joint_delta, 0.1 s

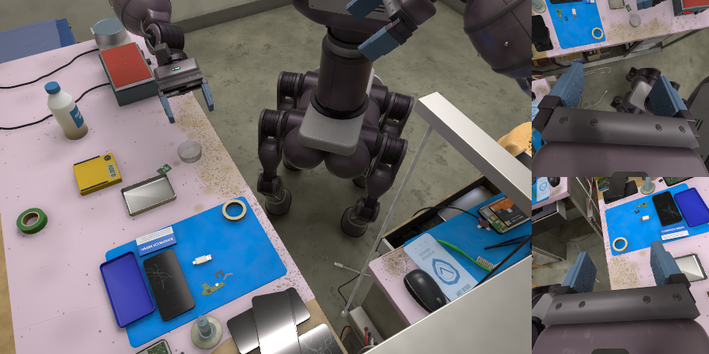R joints 1 84 -3 139 37 -17 -144, 520 -274 225, 67 59 -46, 64 -77 -6, 78. L joints 83 52 -20 144 -90 88 37, 461 53 445, 19 -65 -73, -92 -38 10, 94. Torso joints 141. Camera 1074 82 811, -58 -19 -79, -31 95 0

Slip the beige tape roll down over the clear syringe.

R634460374490487392500500 L499500500500500500499500
